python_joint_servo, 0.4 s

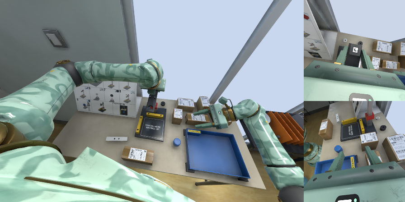R joints 40 24 -32 82 -124 107 -109, 467 -86 127, -21 79 -57, 97 25 0, 65. L joints 81 40 -82 120 84 -114 -55, 505 170 219, 54 11 -84, 21 -98 1, 40. Torso joints 360. Base. Head 22 49. Camera 129 29 593, 60 25 -76, 38 -92 0
right.servo_j([0.706, 0.423, -0.551, 1.423, -2.158, 1.866, -1.898])
right.gripper.move(0.065)
left.servo_j([1.411, 0.706, -1.423, 2.086, 1.463, -1.993, -0.953])
left.gripper.move(0.040)
torso.move(0.360)
base.move(0.000, 0.000, 0.000)
head.move(0.391, 0.864)

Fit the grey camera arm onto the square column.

left.servo_j([1.413, 0.709, -1.422, 2.088, 1.474, -1.993, -0.953])
left.gripper.move(0.054)
head.move(0.389, 0.862)
